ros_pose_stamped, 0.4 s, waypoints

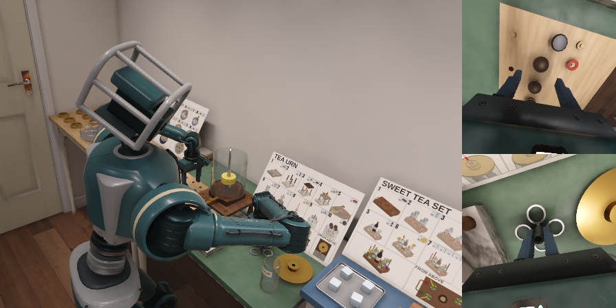R 481 -50 28, 14 2 -99, 21 -98 0, 18. L 384 376 85, -1 0 -100, -98 -21 1, 68. Base. Camera -192 -808 907, 49 74 -45, 85 -52 7
right_pose: {position: {x: 0.4806, y: -0.0504, z: 0.0282}, orientation: {x: -0.992, y: -0.106, z: -0.069, w: 0.005}}
right_gripper: {position: 0.0184}
left_pose: {position: {x: 0.3838, y: 0.3763, z: 0.0846}, orientation: {x: 0.778, y: -0.628, z: -0.001, w: 0.003}}
left_gripper: {position: 0.0678}
base: {forward: 0.0000, left: 0.0000, turn_left: 0.000}

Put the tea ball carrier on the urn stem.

right_pose: {position: {x: 0.4804, y: -0.0504, z: 0.0443}, orientation: {x: -0.992, y: -0.106, z: -0.069, w: 0.005}}
right_gripper: {position: 0.0000}
